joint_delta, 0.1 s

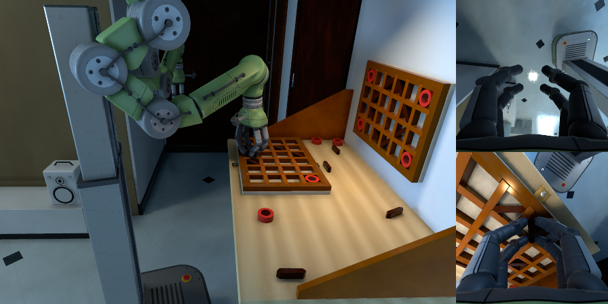R joints -15 -58 89 81 124 143 18, 351 -122 44, 3 2 -100, -51 86 0, 9, tips 18 -13 147, 18 12 147, -18 12 147, -18 -14 147. L joints 67 -43 83 78 74 -163 86, 204 481 57, 1 0 -100, -18 -98 0, 30, tips 18 23 147, 18 -23 147, -18 -23 147, -18 23 147. Torso joints 836. Base. Camera 21 -927 445, 27 86 -43, 96 -29 1

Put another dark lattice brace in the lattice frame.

R500500498501501499501504t500498500i500503500m500502500r500498500 L500500500500500500500499t500500500i500500500m500500500r500500500 B500500500
